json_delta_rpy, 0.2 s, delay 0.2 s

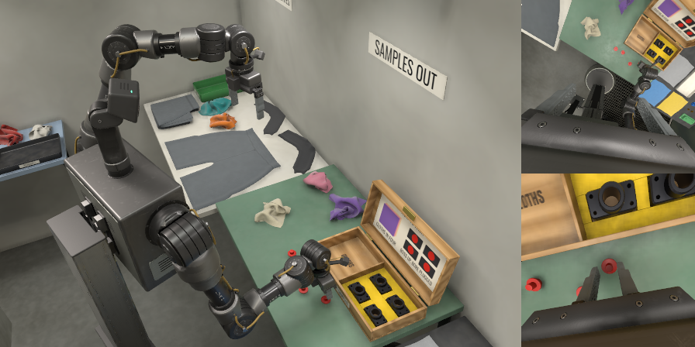R 485 -322 54, 16 -5 -99, -32 -95 0, 32. L 456 -38 680, 0 0 -100, 0 -100 0, 110. Base. Camera -250 -1035 1376, 47 64 -61, 76 -64 -9

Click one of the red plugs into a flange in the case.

{"right": {"position": {"x": 0.3, "y": -0.1, "z": -7.9}}}
